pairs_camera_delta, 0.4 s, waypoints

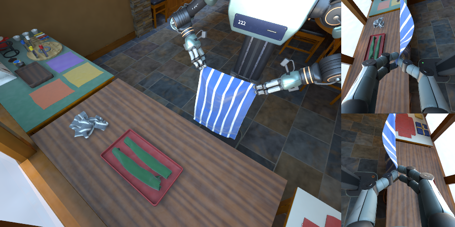R 155 -229 806, 45 88 14, -59 41 -70, 0, tips 0 -8 144, 12 6 145, -12 9 146. L 362 -104 704, -70 18 70, 59 -41 69, 0, tips 0 4 142, 12 -6 144, -12 -6 145. Base. Camera 1724, 0 -62 -78

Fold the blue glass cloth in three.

R: position x=+6 y=+4 z=+18 rotation rx=+2.3 ry=+1.6 rz=-1.1 grip=+1 thumb thumb_x=+0 thumb_y=+18 thumb_z=-10 index index_x=+0 index_y=-13 index_z=-6 middle middle_x=+0 middle_y=-15 middle_z=-7 | L: position x=+5 y=+6 z=+18 rotation rx=+2.6 ry=+1.6 rz=-0.8 thumb thumb_x=+0 thumb_y=-13 thumb_z=-7 index index_x=+0 index_y=+11 index_z=-5 middle middle_x=+0 middle_y=+12 middle_z=-5 | base forward=+0 left=+0 turn_left=+0.0
